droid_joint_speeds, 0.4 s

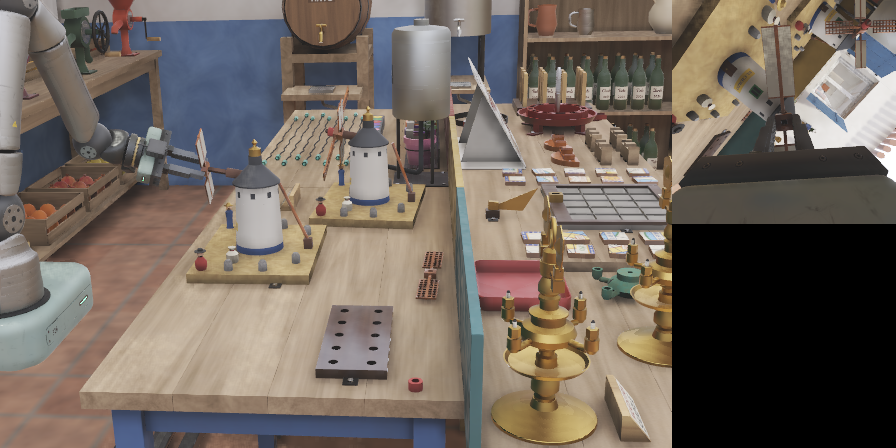R joints -72 12 4 140 -106 62 19, 325 357 196, 93 21 -31, 7 70 71, 23. Torso joints 451. Base. Camera 795 -1416 647, -10 95 -31, 99 10 -3

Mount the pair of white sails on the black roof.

[0.04, 0.02, -0.03, -0.02, -0.07, -0.04, 0.02, 1.00, 0.000, 0.000, 0.000, 0.000]
